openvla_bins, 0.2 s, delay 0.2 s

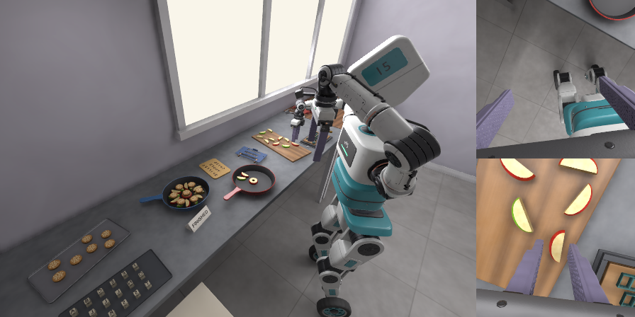R 417 -143 1593, 0 82 57, 60 -45 66, 37. L 281 -41 803, 0 82 57, 13 -56 81, 128. Base. Camera 1718, 0 -82 -57

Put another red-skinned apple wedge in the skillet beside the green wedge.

128 137 134 128 128 128 74 128 128 128 128 128 128 255 128 128 128
